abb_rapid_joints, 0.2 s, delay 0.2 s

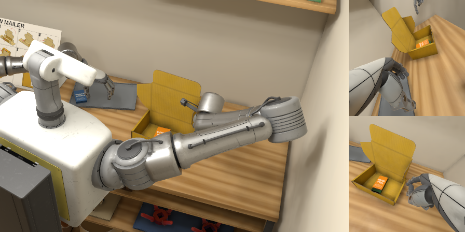R joints 100 72 -122 133 46 -36 104, 540 -183 997, -23 24 -94, 97 10 -21, 0, tips 27 85 102, 31 119 131, 5 44 70, -11 41 63. L joints 34 68 -42 113 78 -51 -10, 598 300 916, 0 -1 -100, -59 81 0, 69, tips 12 -8 134, 25 -93 135, 6 -94 136, -11 -94 131. Torso joints 767. Base. Camera -522 -645 2111, 66 34 -67, 50 -86 6
T_ROB_R: MoveAbsJ [99.5,72.3,-122.4,133.2,45.5,-36.3,103.5], vmax, fine, tool0;
T_ROB_R: g_MoveTo 0.0;
T_ROB_R: Set_thumb [27.2,85.5,101.8];
T_ROB_R: Set_index [31.1,118.5,131.1];
T_ROB_R: Set_middle [5.3,43.7,70.2];
T_ROB_R: Set_ring [-10.9,40.7,63.4];
T_ROB_L: MoveAbsJ [33.7,67.9,-42.4,112.9,78.0,-51.3,-10.1], vmax, fine, tool0;
T_ROB_L: g_MoveTo 69.4;
T_ROB_L: Set_thumb [11.6,-7.8,134.0];
T_ROB_L: Set_index [25.0,-93.1,135.3];
T_ROB_L: Set_middle [6.4,-93.7,135.7];
T_ROB_L: Set_ring [-11.5,-94.4,131.4];
Set_torso [767.2];
Set_base [0.0,0.0,0.0];

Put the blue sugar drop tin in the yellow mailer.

T_ROB_R: Set_thumb [27.5,85.3,102.6];
T_ROB_R: Set_middle [5.7,42.8,69.9];
T_ROB_R: Set_ring [-10.8,40.7,63.6];
T_ROB_L: MoveAbsJ [31.2,70.7,-39.5,101.6,85.7,-48.8,-19.2], vmax, fine, tool0;
T_ROB_L: g_MoveTo 67.7;
T_ROB_L: Set_thumb [11.6,-8.8,134.0];
T_ROB_L: Set_index [25.0,-93.4,134.7];
T_ROB_L: Set_middle [6.4,-92.7,135.6];
T_ROB_L: Set_ring [-11.5,-93.4,131.4];
Set_base [0.2,0.0,0.0];
